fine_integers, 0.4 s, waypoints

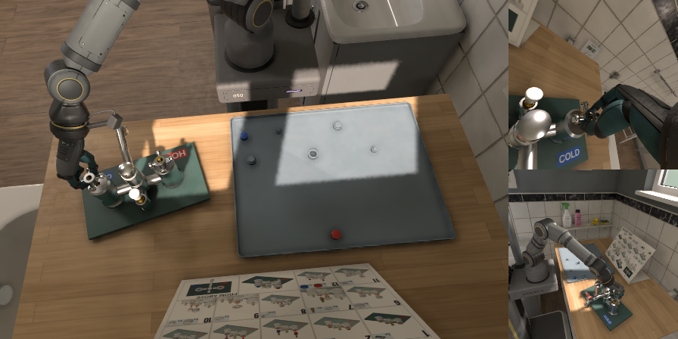R 449 -369 974, 0 0 -100, 87 -50 0, 9, tips 13 25 104, 13 55 105, 6 38 53. Base. Camera 747 -16 1600, -42 0 -91, 7 100 -3
44931,-36868,97428,-27128,-15766,-47,878,1262,2518,10417,1250,5550,10475,571,3762,5263,0,0,0

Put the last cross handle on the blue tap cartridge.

44933,-36853,96437,-27127,-15771,-57,0,1380,4032,9948,1461,4171,10034,571,3764,5254,-11,0,-1
